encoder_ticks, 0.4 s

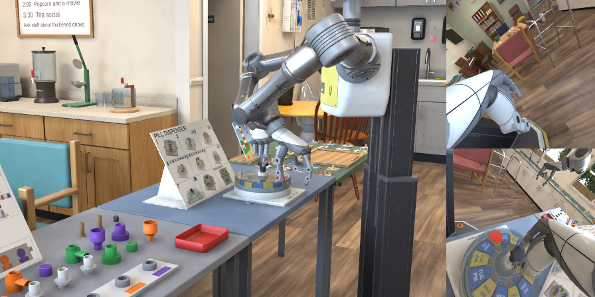R joints 54 70 -89 128 -109 28 163, 327 -148 130, -1 0 -100, 9 100 0, 19, tips 15 27 134, 17 74 135, 7 49 67, -11 47 60. L joints 77 82 -107 119 -85 88 19, 326 399 203, -1 0 -100, 87 -50 -1, 35, tips 13 -15 134, 16 -86 135, 7 -47 80, -11 -43 71. Torso joints 821. Base. Camera 659 1919 600, -8 -98 -20, -100 8 0
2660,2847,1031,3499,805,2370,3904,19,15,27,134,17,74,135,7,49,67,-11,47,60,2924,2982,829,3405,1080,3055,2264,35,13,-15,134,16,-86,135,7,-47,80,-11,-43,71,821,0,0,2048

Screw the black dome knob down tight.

2661,2849,1033,3502,804,2372,3906,21,14,24,134,17,76,135,7,48,68,-11,47,60,2924,2982,829,3405,1080,3055,2263,35,13,-15,134,16,-86,135,7,-48,79,-11,-43,71,821,0,0,2048
